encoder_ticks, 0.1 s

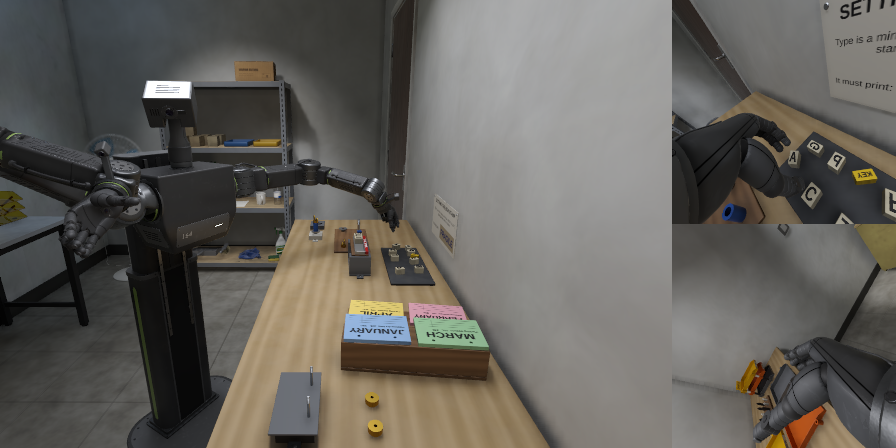R joints 20 128 -10 142 -138 76 35, 436 -428 408, 99 -15 2, -13 -92 -38, 81, tips 13 -10 103, 18 89 104, 3 90 105, -11 90 102, -24 88 86. L joints 95 80 -103 87 51 -80 120, 490 611 122, 31 5 -95, 19 -98 1, 42, tips 13 -12 105, 20 -67 106, 5 -67 105, -8 -34 56, -18 -33 50. Torso joints 686. Base. Camera 1015 -708 566, -49 82 -29, 86 52 0
2275,3504,1940,3663,481,2915,2450,81,13,-10,103,18,89,104,3,90,105,-11,90,102,-24,88,86,3131,2958,874,3033,2625,1133,3413,42,13,-12,105,20,-67,106,5,-67,105,-8,-34,56,-18,-33,50,686,0,0,2048

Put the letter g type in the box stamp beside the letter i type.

2275,3505,1940,3663,482,2915,2450,81,13,-10,103,18,89,104,3,90,105,-11,90,102,-24,88,86,3137,2853,799,2862,2676,1127,3504,43,13,-12,105,20,-67,106,5,-67,105,-8,-34,56,-17,-33,50,686,0,0,2048
